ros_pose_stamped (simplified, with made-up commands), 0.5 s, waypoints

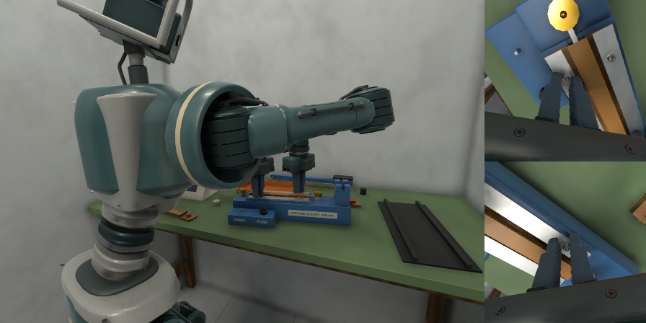R 485 -125 90, 0 0 -100, 96 -27 0, 12. L 378 -31 90, 0 0 -100, 96 -27 0, 11. Base. Camera -244 -515 391, 73 64 -23, 65 -76 -6
right_pose: {position: {x: 0.4854, y: -0.1251, z: 0.0902}, orientation: {x: -0.797, y: -0.605, z: 0.000, w: 0.000}}
right_gripper: {position: 0.0120}
left_pose: {position: {x: 0.3776, y: -0.0307, z: 0.0904}, orientation: {x: -0.795, y: -0.606, z: 0.003, w: 0.000}}
left_gripper: {position: 0.0111}
base: {forward: 0.0000, left: 0.0000, turn_left: 0.000}

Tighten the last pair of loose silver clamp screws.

right_pose: {position: {x: 0.4880, y: -0.1269, z: 0.0892}, orientation: {x: -0.906, y: -0.423, z: 0.001, w: 0.002}}
right_gripper: {position: 0.0060}
left_pose: {position: {x: 0.3748, y: -0.0299, z: 0.0907}, orientation: {x: -0.905, y: -0.426, z: 0.002, w: 0.000}}
left_gripper: {position: 0.0061}
base: {forward: -0.0001, left: 0.0000, turn_left: 0.000}
